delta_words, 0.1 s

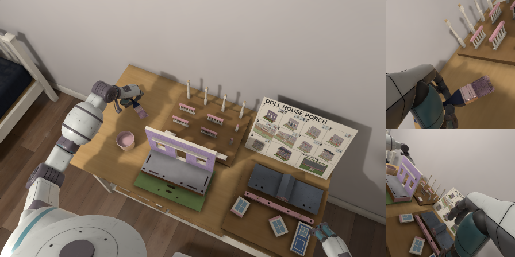R 420 1097 106, -4 97 26, -14 -26 96, 74, tips 22 11 154, 34 105 155, 9 105 154. L -315 1368 844, -8 99 11, -75 1 -66, 4, tips 24 -40 133, 27 -73 135, 9 -55 79. Base. Camera 1441, 0 89 45, 100 0 0

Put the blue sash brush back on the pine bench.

R near 1 open 1t500500500i500500500m500500500 L left 6 up 35 near 23 tipaway 4 ccw 2 tipleft 7 close 4t501491497i502509496m500500500 B500500500
